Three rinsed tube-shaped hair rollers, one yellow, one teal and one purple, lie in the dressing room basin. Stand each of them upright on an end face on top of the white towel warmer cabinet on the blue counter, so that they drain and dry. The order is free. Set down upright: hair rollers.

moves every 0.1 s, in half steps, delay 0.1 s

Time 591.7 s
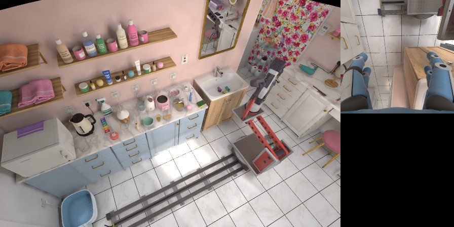C553 R798882645500600500410500457126t518426647i518574647m482574647r482426647e746763589

hold
B500503505
B500512518
B500524535
B501535550
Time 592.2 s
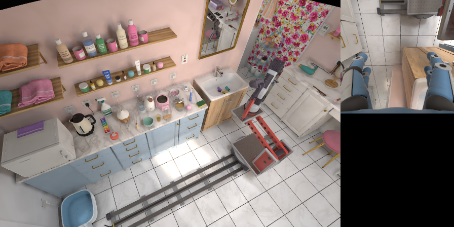C553 R787882644500600500412500452126t518426647i518574647m482574647r482426647e739763586

B502543562
B504547568
B507547569
B509543564
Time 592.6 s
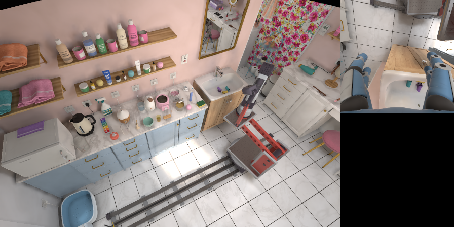C553 R744882637500600500423500437126t518426647i518574647m482574647r482426647e707763570

B509537555
B507527542
B505516525
hold
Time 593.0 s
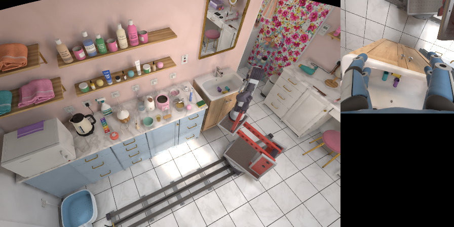C553 R715882629501600500432501427126t518426647i518574647m482574647r482426647e687763558

hold
hold
hold
hold
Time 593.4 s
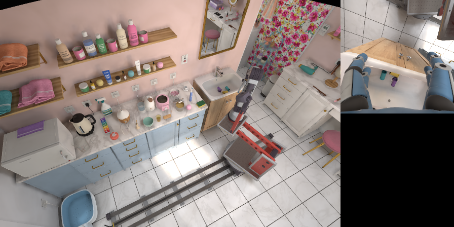C553 R715882629500600500432500427126t518426647i518574647m482574647r482426647e687763558

R479510522504504498500t500501500i500499500m500499500r500501500
R456520544507508498500t500504500i500496500m500496500r500504500
R437526560509510495500t500508500i500492500m500492500r500508500
R428528568512512495500t500510500i500491500m500491500r500509500
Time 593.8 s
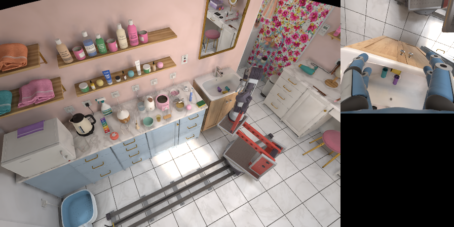C553 R707886637503600504428505431122t518431647i518569647m482569647r482431647e687763563

R420528571512514495500t500510500i500490500m500490500r500510500
R419528573514516496500t500508500i500490500m500490500r500510500
R416528573515516494500t500506500i500490500m500490500r500510500
R414528569514514493500t500505500i500489500m500489500r500511500
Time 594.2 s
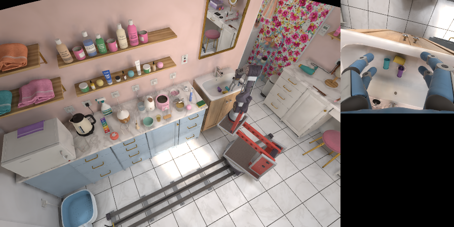C553 R690892653508599513421514440097t518443647i518556647m482556647r482444647e684766575

R413528568514514493500t500506500i500489500m500489500r500511500
R414530569514516493500t500507500i500489500m500489500r500511500
R417534566512516495500t500508500i500489500m500489500r500511500
R421540564511514493500t500508500i500489500m500489500r500511500
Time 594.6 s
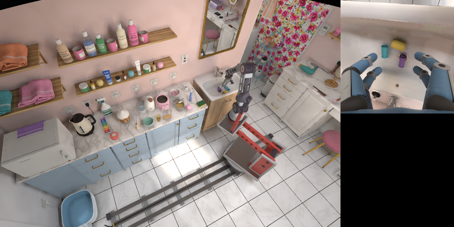C553 R672898667516597520416524451075t518451647i518543647m482543647r482457647e676771589

R436546556511512493500t500508500i500489500m500489500r500511500
R450554547509510495500t500508500i500495500m500495500r500505500
R475552534t500508500i500496500m500496500r500504500
R491548524503502500500t500505500
